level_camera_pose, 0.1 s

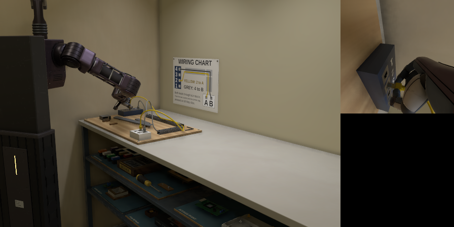R -246 382 2073, 62 64 45, -53 -8 85, 2, tips 11 28 90, 16 46 92, 5 38 53, -9 36 47, -19 35 43. Base. Camera 1287, 0 20 98, 100 0 0
R439596768562564545447492585002t500500500i500500500m500500500r500500500l500500500 B500500500

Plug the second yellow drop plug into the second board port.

R439596768562564544448492585000t504503498i500501497m500499507r500497505l501497504
